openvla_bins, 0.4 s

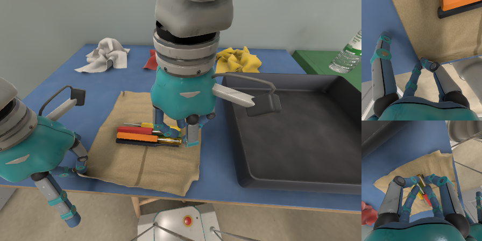R 5 17 243, 0 62 78, -97 19 -15, 17, tips 0 -15 123, 15 0 123, 0 15 123, -15 0 123. L -194 91 254, 0 62 78, 91 -33 26, 0, tips 0 6 126, 76 0 122, 0 -7 128, -84 0 118. Base. Head -9 52. Camera 278, 0 -62 -79

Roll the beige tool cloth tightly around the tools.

140 131 112 128 155 160 35 128 128 128 128 128 128 128 128 128 128 128 128 128 128 128 128 128 128 0 128 128 128 128 128 128 128 128 128 128 128 128 128 128 128 128 128
